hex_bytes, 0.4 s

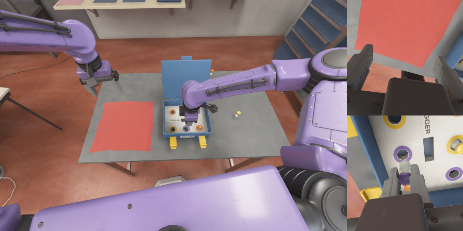R 71 574 299, 1 100 0, -3 0 100, 18. L -261 422 358, 0 100 0, 98 0 17, 94. Base. Head -10 60. Camera 677, 0 87 50, 100 0 0

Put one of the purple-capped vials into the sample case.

80A7F9881800800800DF5800800800800800800000800800800800800
